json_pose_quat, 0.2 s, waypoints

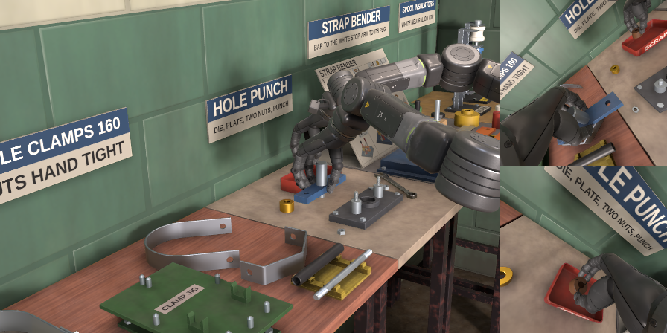R 715 -141 89, 0 0 -100, 94 -34 0, 29, tips 15 26 124, 24 70 125, 5 69 125, -10 42 56, -22 42 51. L 580 197 153, 0 0 -100, -97 25 0, 25, tips 16 -27 124, 21 -67 125, 4 -68 125, -12 -67 121, -28 -66 109. Base. Camera 247 1334 606, 37 -87 -33, -92 -38 -4
{"right": {"position": [0.715, -0.141, 0.089], "rotation": [0.001, -0.818, -0.576, 0.002], "gripper": 0.029, "thumb": [0.015, 0.026, 0.124], "index": [0.024, 0.070, 0.125], "middle": [0.005, 0.069, 0.125], "ring": [-0.010, 0.042, 0.056], "little": [-0.022, 0.042, 0.051]}, "left": {"position": [0.580, 0.197, 0.153], "rotation": [0.001, -0.612, 0.790, -0.001], "gripper": 0.025, "thumb": [0.016, -0.027, 0.124], "index": [0.021, -0.067, 0.125], "middle": [0.004, -0.068, 0.125], "ring": [-0.012, -0.067, 0.121], "little": [-0.028, -0.066, 0.109]}, "base": [0.000, 0.000, 0.000]}

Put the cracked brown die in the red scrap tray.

{"right": {"position": [0.722, -0.145, 0.080], "rotation": [-0.001, -0.818, -0.576, -0.001], "gripper": 0.014, "thumb": [0.016, 0.045, 0.119], "index": [0.023, 0.060, 0.123], "middle": [0.005, 0.059, 0.122]}, "left": {"position": [0.579, 0.197, 0.155], "gripper": 0.010, "thumb": [0.016, -0.054, 0.114], "index": [0.020, -0.052, 0.120], "middle": [0.005, -0.061, 0.123], "ring": [-0.012, -0.061, 0.119]}}
